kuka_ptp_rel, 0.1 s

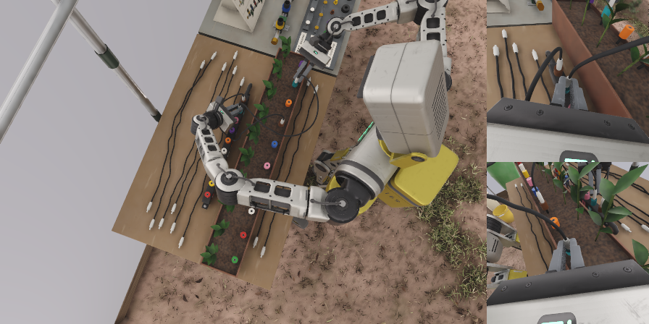R joints 79 66 -100 108 -43 44 -80, 395 -138 145, 1 82 -57, 100 0 2, 10. L joints 80 31 -113 59 -19 60 -106, 512 87 81, -13 -81 -57, -98 17 -2, 10. Torso joints 478. Base. Camera 219 407 1135, 13 -15 -98, -77 -64 0

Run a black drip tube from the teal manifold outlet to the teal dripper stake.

R: PTP_REL {A1 0.29, A2 -0.15, A3 -0.28, A4 0.11, A5 -0.60, A6 0.00, A7 0.66}
R: GRIP(0.0)
L: PTP_REL {A1 0.07, A2 -0.09, A3 -0.21, A4 0.13, A5 -0.29, A6 -0.36, A7 0.19}
L: GRIP(0.5)
